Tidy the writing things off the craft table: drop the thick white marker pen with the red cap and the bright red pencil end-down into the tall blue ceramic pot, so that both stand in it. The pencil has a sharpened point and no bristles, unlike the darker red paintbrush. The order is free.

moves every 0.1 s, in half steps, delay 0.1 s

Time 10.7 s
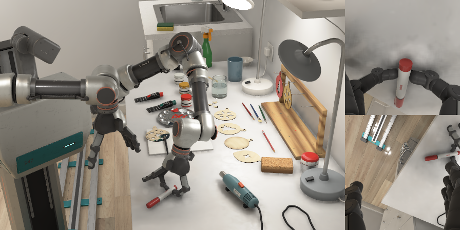C527 R445686549500600500575500567126t500425645i523574647m500574647r477574647e365624525 L484744579474596488576512436014t500519627i523402633m500487631r477402633e502646658

L499494503t500496500i500503503m500510495r500503503
L500474504i500504503m500508496r500504503
L500450504t500495499i500504503m500508497r500504503
L500434511502500499500t500496499i500504503m500504499r500504503
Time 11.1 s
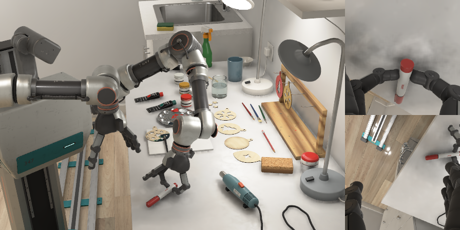C527 R445686548500600500575500567126t500425645i523574647m500574647r477574647e365624525 L484740580474596489576513436012t500519628i523407637m500489629r477407637e501644659

L505426533505502496500t500497499m500503500e484470545
L508426557507502495500i500501500m500504498r500501500e480470562
L512434577510502494500t500496498m500506497e475470571
L514442587511504491500t500495498i500501500r500501500
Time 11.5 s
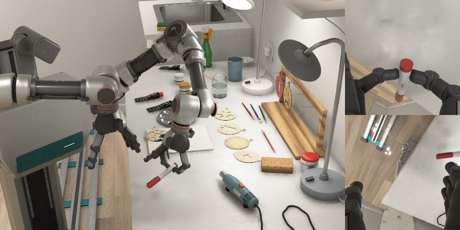C527 R445686548500600500575500567126t500425645i523574647m500574647r477574647e365624525 L486725589476597492576513436012t500519628i523411640m500489631r477411640e497638669

L515448593513504490500t500495497m500507496
L516454597515502489500t500494497m500508496
L518460601514502488500t500494497m500509495
L517464603514504488500i500496497r500496497
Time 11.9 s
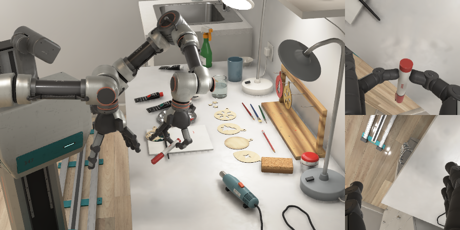C527 R445686548500600500575500567126t500425645i523574647m500574647r477574647e365624525 L489714610484599501575513435012t500518628i523415643m500489631r477415643e491634687

L517468603515504489500t500493497m500510495
L517470603517504489500
L519470603516504487500
L519472603514502488500
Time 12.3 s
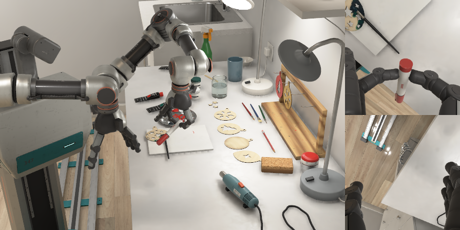C527 R445686548500600500575500567126t500425645i523574647m500574647r477574647e365624525 L493706633493599511574512434011t500518628i523416643m500489631r477416643e484636706

L521474604514502488500
L522478606516504487500
L524478605517504489500e440502559
L528478603514502488500e416470548
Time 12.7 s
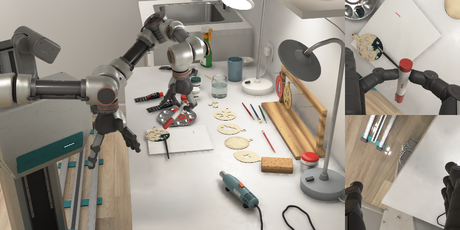C527 R445686549500600500575500567126t500425645i523574647m500574647r477574647e365624525 L498701656503598520574511434011t500518628i523416643m500489631r477416643e476644723

L528478605514502488500e409464542
L528480605514502488500e419482540
L533482605514502488500e430500540
L535484605514504488500e435506536
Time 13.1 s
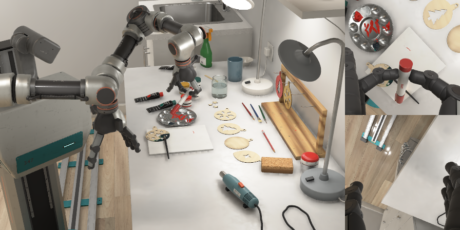C527 R445686548500600500575500567126t500425645i523574647m500574647r477574647e365624525 L504697679512595529574511433011t500517628i523416643m500489631r477416643e458639733

L536484602512504488500e439506530
L536484604512502486500e448520532
L536486604512502486500e454524530
L538488603512502486500e455516523
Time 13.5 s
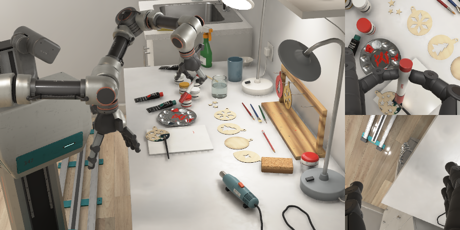C527 R445686548500600500575500567126t500425645i523574647m500574647r477574647e365624525 L512693701521591536573510432011t500517628i523416643m500489631r477416643e445643741

L540488602514502488500e457510518
L540488602514502488500
L540488602512502486500t500493496i500495497m500510496r500495497e467518516
L543488603512504486500e480542525
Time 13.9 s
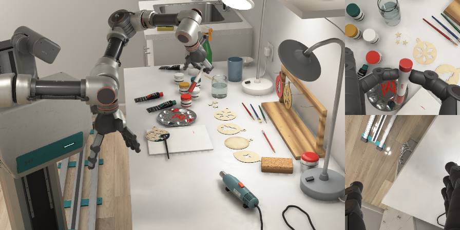C527 R445686548500600500575500567126t500425645i523574647m500574647r477574647e365624525 L521691724529586543573509432011t500517628i523416643m500489631r477416643e437646745

L543490603512504486500e488544522
L544492601510502487500e488528514
L544490601512502486500e490518508
L544490601512502486500e494516507
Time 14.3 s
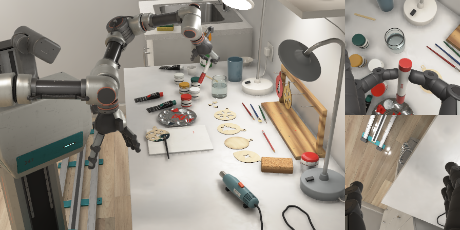C527 R445686549500600500575500567126t500425645i523574647m500574647r477574647e365624525 L530689746537580548572508431011t500517628i523411640m500488632r477411640e433654750

L545492603512502486500e499518507
L547492602512502486500e505520507
L547494602512502488500e511522506
L548494601510504487500
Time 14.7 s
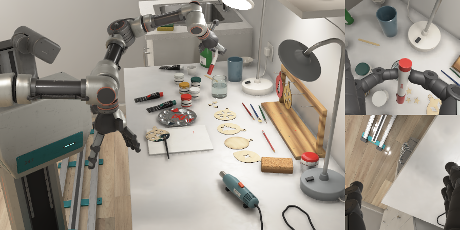C527 R445686549500600500575500567126t500425645i523574647m500574647r477574647e365624525 L540687768545572553571507430011t500517628i523411640m500488632r477411640e433658751

L548494601510504487500
L546494600512502486500
L548494599512502486500
L548494599512502486500
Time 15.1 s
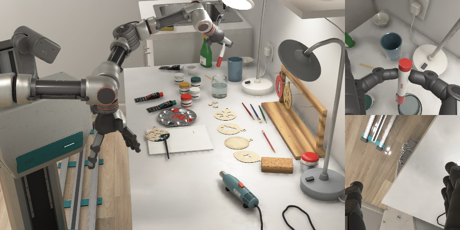C527 R445686548500600500575500567126t500425645i523574647m500574647r477574647e365624525 L551686790552565556570505429011t500517628i523411640m500488632r477411640e438663752

L547494598510502487500
L545494594510502487500
L538494582511502489500
L533494569509502490500
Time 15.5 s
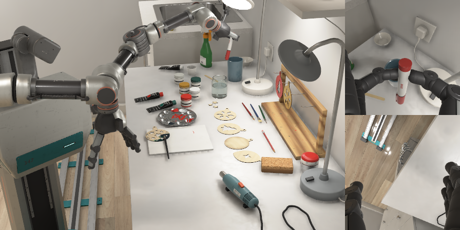C527 R445686549500600500575500567126t500425645i523574647m500574647r477574647e365624525 L561685811558557558569504428011t500517628i523411640m500488632r477411640e449668750

L525494555507500491500
L519496540
L509498522505500496500
hold
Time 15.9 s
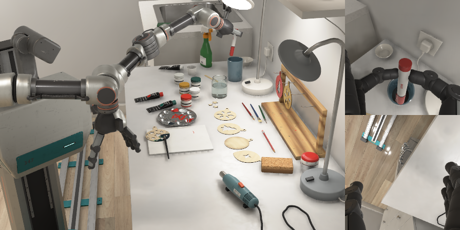C527 R445686548500600500575500567126t500425645i523574647m500574647r477574647e365624525 L566684821561552560569503427011t500517628i523411640m500488632r477411640e459672747

Lt500494497m500509496
Lt500496498m500506497
L503502501t500497499i500499499m500505498r500499499
L510514509499498503500i500498498r500498498
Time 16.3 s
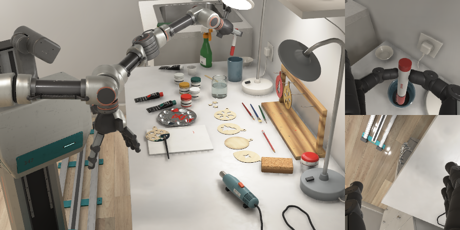C527 R445686548500600500575500567126t500425645i523574647m500574647r477574647e365624525 L566684821561551560569503427011t500517628i523411640m500488632r477411640e459672747

L517528515i500497498m500506497r500497498
L518550512499500503500
L513568510499500503500
L508576508
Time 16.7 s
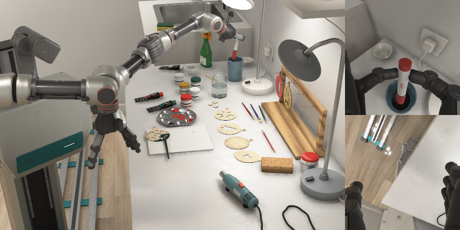C527 R445686548500600500575500567126t500425645i523574647m500574647r477574647e365624525 L569692824560553560569504428012t500517628i523410639m500488632r477410639e465675744

L503578501
L499570498t500496498m500507496
L499558498t500495497i500501501m500509495r500501501
L500542500i500502501r500502501
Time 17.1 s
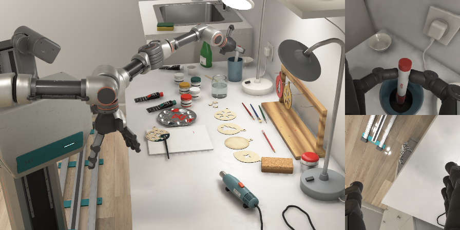C527 R445686549500600500575500567126t500425645i523574647m500574647r477574647e365624525 L570708824560553560569504428012t500517628i523409638m500488632r477409638e465683746

L498528501t500496498i500501501m500508496r500501501
L497514499t500499500i500499499m500503499r500499499
L499504498t500501500i500498499m500499500r500498499
L500502500t500502500
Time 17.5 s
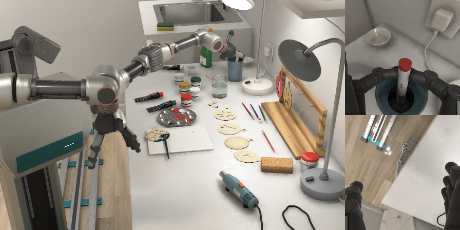C527 R445686548500600500575500567126t500425645i523574647m500574647r477574647e365624525 L570714824560553560569504428012t500518628i523410639m500488632r477410639e464686746

Lt500502500m500498500
L500502500t500503500m500498500
L500502500t500506500i500498499m500493499r500498499
Lt500511500i500494495m500488498r500494495
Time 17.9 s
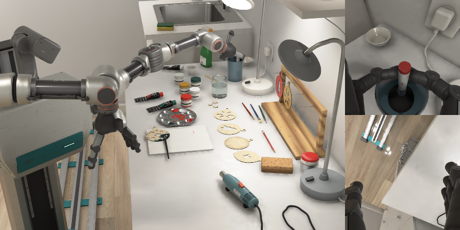C527 R445686548500600500575500567126t500425645i523574647m500574647r477574647e365624525 L570714824560553560569504428017t500520628i523408638m500485633r477408638e464686746

Lt500508501i500492493r500492493
Lt500504501
hold
Li500494495m500499500r500494495
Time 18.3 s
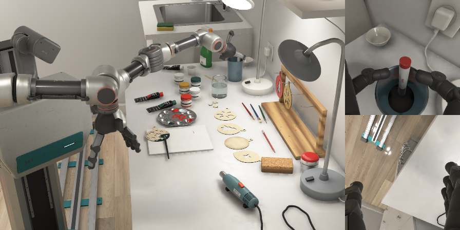C527 R445686548500600500575500567126t500425645i523574647m500574647r477574647e365624525 L570714824560553560569504428036t500528629i523405636m500474631r477405636e464686746

L497500499i500494495r500494495
L488494492499500503500i500494495r500494495
L479486485498500505500i500493494r500493494e470492517
L469476476496500506500i500496496r500496496
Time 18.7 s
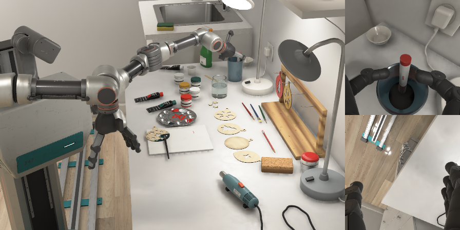C527 R445686548500600500575500567126t500425645i523574647m500574647r477574647e365624525 L568714823559554560569505428036t500528629i523401633m500474631r477401633e462685747

L460468467492500508500i500497497r500497497
L453466450491498510500
L453466433490494513500i500499499
L457470418489490515500
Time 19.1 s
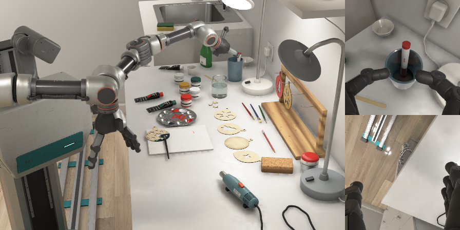C527 R445686549500600500575500567126t500425645i523574647m500574647r477574647e365624525 L559707814554561558570505429036t500528629i523398629m500474631r477398629e451680752

L464476407487486516500e476456499
L469482400485484517500
L477486397485482517500t500497500m500503500
L482492395485482517500t500495500m500505500
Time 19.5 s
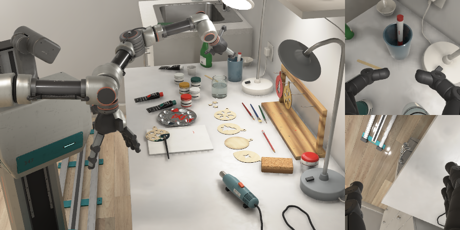C527 R445686548500600500575500567126t500425645i523574647m500574647r477574647e365624525 L551702793541571557577507436036t500528629i523397629m500474631r477397629e445669752

L486496393485480515500m500505500
L491498394485480515500t500496500m500504500e538484482
L495502394485480515500t500502500m500501500
L497504393484478513500t500500499i500502502m500504498r500502502
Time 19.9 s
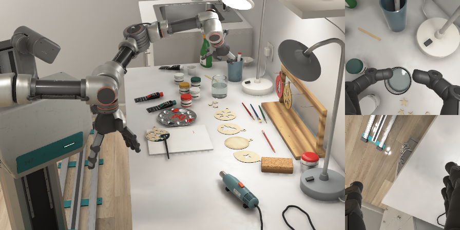C527 R445686548500600500575500567126t500425645i523574647m500574647r477574647e365624525 L548701770525580554584510447026t500523629i523397629m500479631r477397629e450663749

L501506392483478511500t500499500i500499500m500501500r500500501
L505508392481478512500t500499499i500500501m500502499
L510512394481478512500t500496498i500503503m500506498r500503503e565492462
L516516396481478512500t500498500i500501500m500499501r500500499e561476453
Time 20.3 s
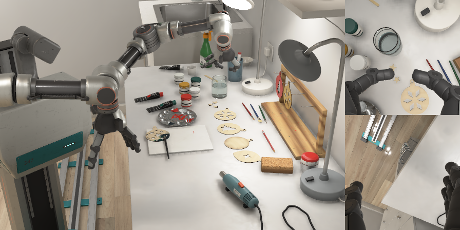C527 R445686548500600500575500567126t500425645i523574647m500574647r477574647e365624525 L548702747509588546591511461024t500523629i523398630m500481630r477398630e461661743

L520516397480478510500i500499499e559474450
L524518397480478508500t500500501e560476445
L530522399478476509500r500498498e558480441
L536526403477476507500e560492441
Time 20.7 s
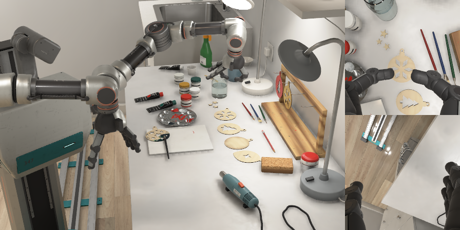C527 R445686548500600500575500567126t500425645i523574647m500574647r477574647e365624525 L552706724495594534596514475023t500522629i523398629m500480631r477401633e474656732

L541528405478478505500r500498498e560512447
L546530407477478503500e561528449
L548534413477478503500
L550536417479478502500r500495495
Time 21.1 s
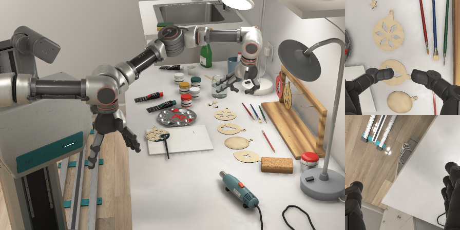C527 R445686548500600500575500567126t500425645i523574647m500574647r477574647e365624525 L561712703487598517598515490024t500522629i523397629m500480631r477403634e488657720

L549538419478478500500
L548540422480480498500
L546542427480480498500
L542548433482482499500
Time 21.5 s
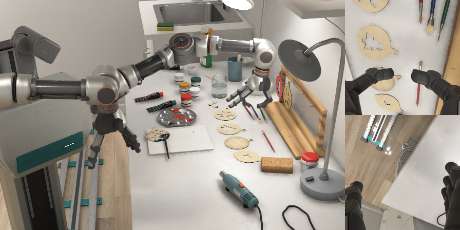C527 R445686548500600500575500567126t500425645i523574647m500574647r477574647e365624525 L571720685484599501599516504024t500522629i523397629m500480631r477402633e498662706

L535552444486486497500
L525556461488490496500
L515554479492494497500
L508544494
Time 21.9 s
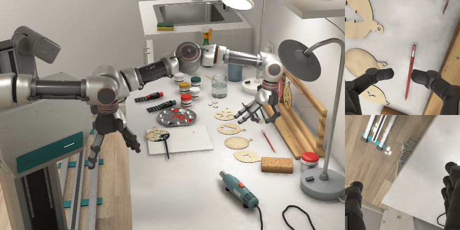C527 R445686548500600500575500567126t500425645i523574647m500574647r477574647e365624525 L577732674484598490598517512024t500522629i523397629m500480631r477402633e504668697

L504532498
L502516499
hold
hold
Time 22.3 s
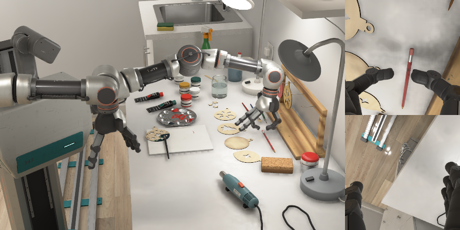C527 R445686548500600500575500567126t500425645i523574647m500574647r477574647e365624525 L578738673485598490598516512024t500522629i523397629m500480631r477402633e505671697

hold
L506514498
L510526494t500497500m500503500
L509528496500502500500t500495500m500505500
L504524498m500505500
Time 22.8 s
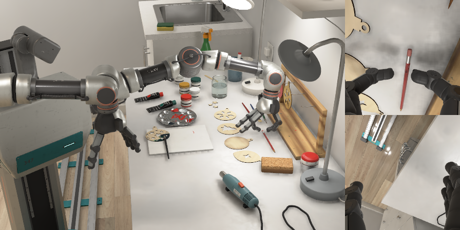C527 R445686548500600500575500567126t500425645i523574647m500574647r477574647e365624525 L579741673485598489598516512023t500521629i523397629m500480631r477402633e506672695

L500514500t500496500m500505500
L498506501t500497500m500505500
L500506500t500497500m500505500
Lm500505500
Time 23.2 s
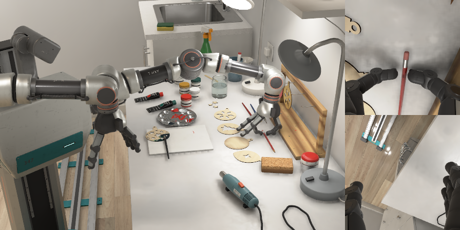C527 R445686548500600500575500567126t500425645i523574647m500574647r477574647e365624525 L579744672486598489598516512012t500516629i523397629m500486631r477402633e507674694

L500506500t500497501m500505500
Lt500497501m500505500
L499506503t500497501m500505500
Lt500500501
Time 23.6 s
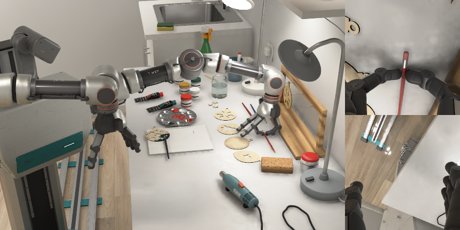C527 R445686548500600500575500567126t500425645i523574647m500574647r477574647e365624525 L579744672486598489598515512003t500513628i523397629m500492631r477402633e507674694

L500498500t500500499i500501501m500504497r500496496
L498488501t500499499i500505504m500505496r500498498
L496474500t500497498i500506505m500506496r500499500
L491458499t500496498i500506505r500501500
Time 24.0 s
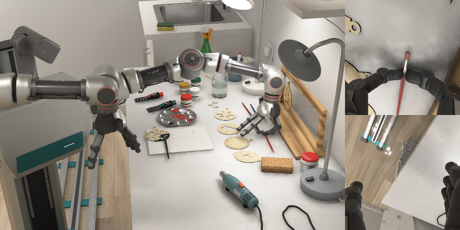C527 R445686548500600500575500567126t500425645i523574647m500574647r477574647e365624525 L579743672486598490598516511001t500513628i523399630m500494630r477403634e506673695

L486446497t500495498i500506505m500506497r500502501
L483442496i500506505m500507497r500505504
L481444497i500507505m500508496r500507504
L484450498t500494497i500504503m500509495r500507504
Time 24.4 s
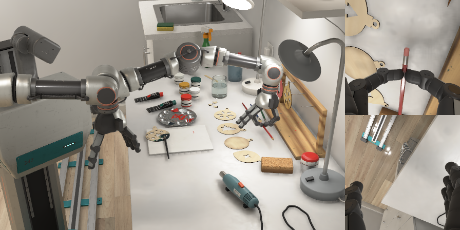C527 R445686548500600500575500567126t500425645i523574647m500574647r477574647e365624525 L576732672486598489598515512000t500512628i523406636m500494631r477405635e504668698

L486460497t500493496m500510494r500506504
L488470498i500503502r500507504
L493484499
Li500502501r500506503
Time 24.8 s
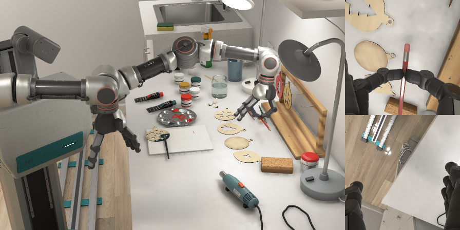C527 R445686548500600500575500567126t500425645i523574647m500574647r477574647e365624525 L573723671486598489598515512000t500512629i523410639m500495631r477413640e501663701

L502500499i500502501r500506503
hold
Li500503502r500504502
L496498502
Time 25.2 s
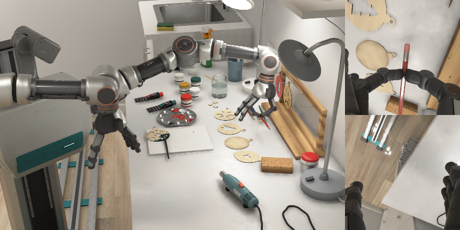C527 R445686548500600500575500567126t500425645i523574647m500574647r477574647e365624525 L573723671485598489598516512000t500512629i523413641m500495631r477420644e501663701

L485492511504504500500e492498516
L472484522509508501500e484494528
L459474532515512500500e477488538
L447468539518514501500i500499499
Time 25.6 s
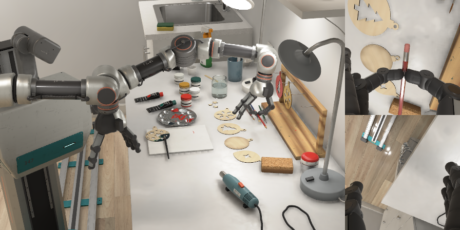C527 R445686548500600500575500567126t500425645i523574647m500574647r477574647e365624525 L570721674485599493598515509000t500512629i523415643m500495631r477422645e499662704

L438462545522516502500
L433460552527518502500
L429456558528520499500i500502501m500510495e449452543
L428454562528522499500e435420531
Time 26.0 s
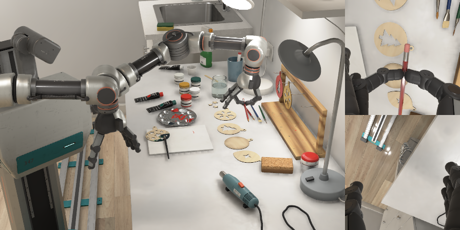C527 R445686548500600500575500567126t500425645i523574647m500574647r477574647e365624525 L557713684486598511599514499000t500512629i523415642m500495631r477422645e492659715

L431454570528522499500e431420526
L439456573530522499500i500503501
L447460576529522497500
L455462579528522495500
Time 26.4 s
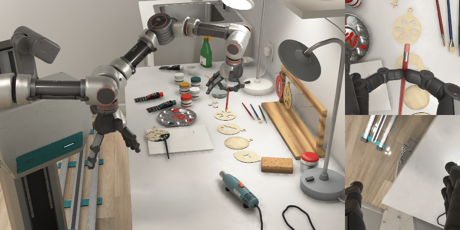C527 R445686548500600500575500567126t500425645i523574647m500574647r477574647e365624525 L543703699492594533598513486000t500512629i523417643m500495631r477422645e477644723

L462464585529522492500i500503501m500509494
L468464589528520490500
L477466592527520491500e431482531
L485470595526522489500e431494533
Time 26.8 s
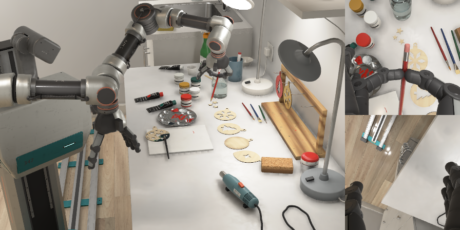C527 R445686548500600500575500567126t500425645i523574647m500574647r477574647e365624525 L534695718505585553595512472000t500512629i523421644m500495631r477422645e460635729

L493474598525522487500e431494526
L497474598525520487500e436510533
L504476598524520486500e444538547
L513480599522520486500e450554553
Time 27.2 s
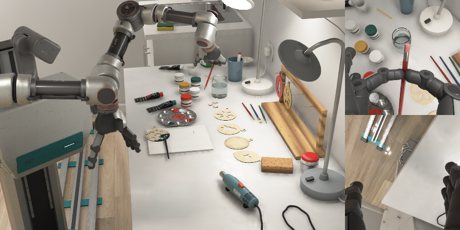C527 R445686548500600500575500567126t500425645i523574647m500574647r477574647e365624525 L532688740522572566591510459000t500512629i523421645m500495631r477422645e445635736

L520482600520518485500e454554545
L523484599519518483500e457538531
L525486598519518483500e460528523
L530486598519518483500e469528519
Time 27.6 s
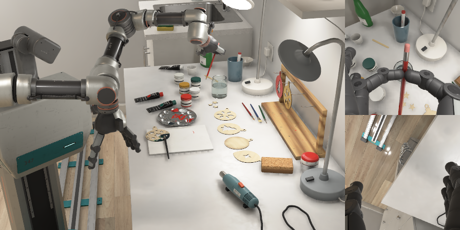C527 R445686549500600500575500567126t500425645i523574647m500574647r477574647e365624525 L536684762539559571585507447000t500512629i523422645m500495631r477422645e435646746

L534488598517518484500e477532518
L538492597515516485500
L542492595515516483500
L543492595515516483500
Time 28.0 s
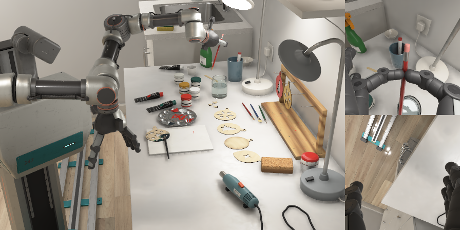C527 R445686548500600500575500567126t500425645i523574647m500574647r477574647e365624525 L544682784554544572578506438000t500512629i523422645m500495631r477422645e430653750

L543492595512516482500
L545494594512516482500
L544494590512516482500e528546510
L540494585511514485500e535542507
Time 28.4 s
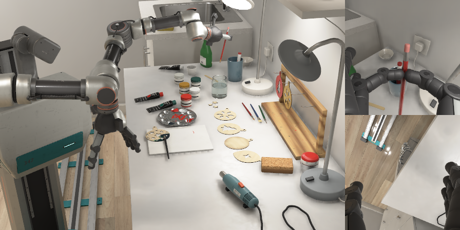C527 R445686548500600500575500567126t500425645i523574647m500574647r477574647e365624525 L554680804567530568571503429000t500512629i523422645m500495631r477422645e432661752

L535496574507512486500
L532496561505510487500
L524494548506508489500
L517494536505506491500
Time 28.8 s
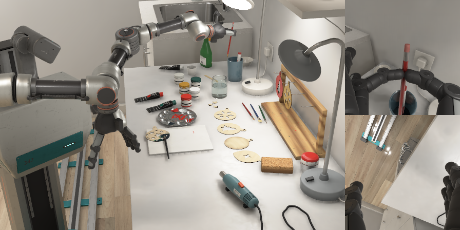C527 R445686549500600500575500567126t500425645i523574647m500574647r477574647e365624525 L561679821575520563564501423000t500512629i523422645m500495631r477422645e440668753

L508496520t500492495m500509495
L503496507501500497500
hold
hold
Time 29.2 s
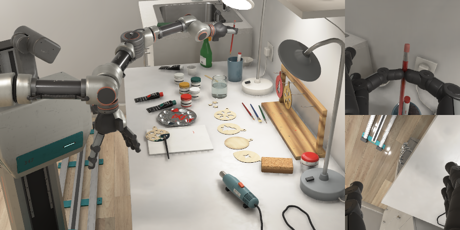C527 R445686549500600500575500567126t500425645i523574647m500574647r477574647e365624525 L564679826578516561562501421000t500512629i523422645m500495631r477422645e444671752

L507518506
L514538512501500497500
L511556511
L505570507
